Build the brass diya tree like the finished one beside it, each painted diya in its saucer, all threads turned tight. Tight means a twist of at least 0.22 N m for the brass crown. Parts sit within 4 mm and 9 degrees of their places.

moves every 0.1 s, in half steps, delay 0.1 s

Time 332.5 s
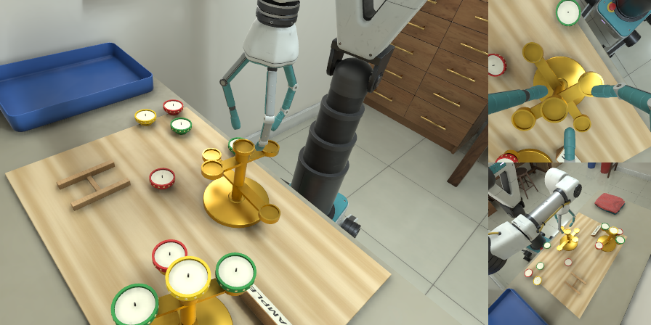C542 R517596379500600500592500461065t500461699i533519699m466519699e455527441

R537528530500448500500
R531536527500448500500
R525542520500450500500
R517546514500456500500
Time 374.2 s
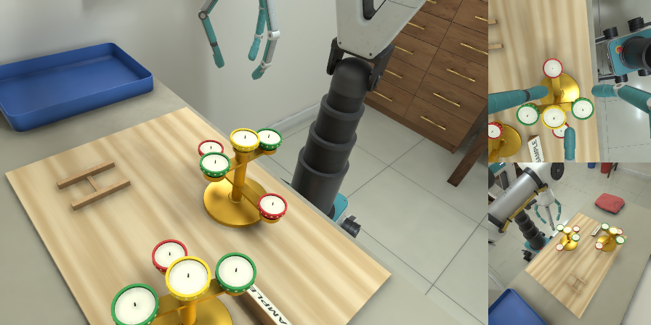C542 R507570396501600500600499508065t500462699i534520700m466520699e449517459

R501496511
hold
hold
hold
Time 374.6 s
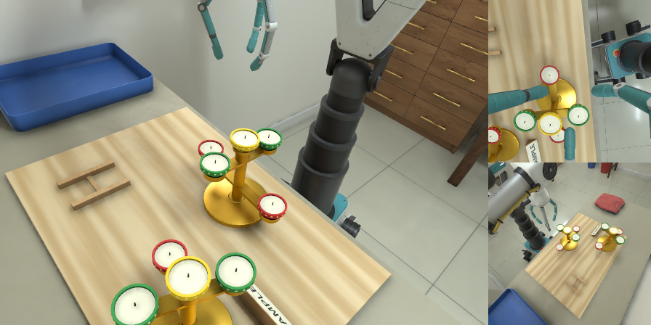C542 R506569399501600501600499508065t500462699i534520700m466520699e448516462

hold
hold
hold
hold
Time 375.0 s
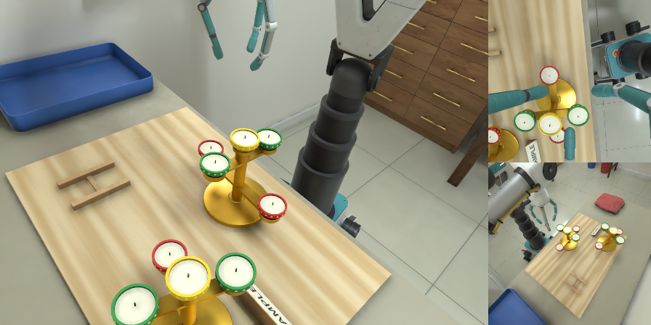C542 R506569399501600501600499508065t500462699i534520700m466520699e448516462

hold
hold
hold
hold
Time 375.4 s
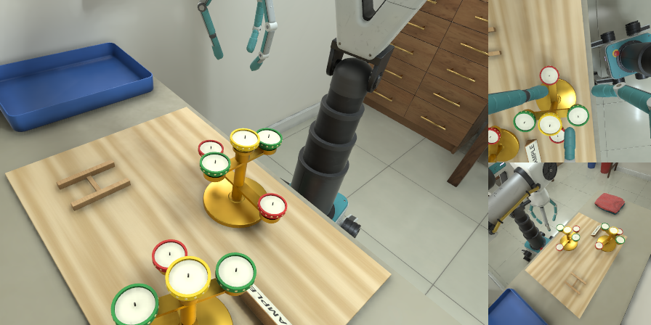C542 R506569399501600501600499508065t500462699i534520700m466520699e448516462

done
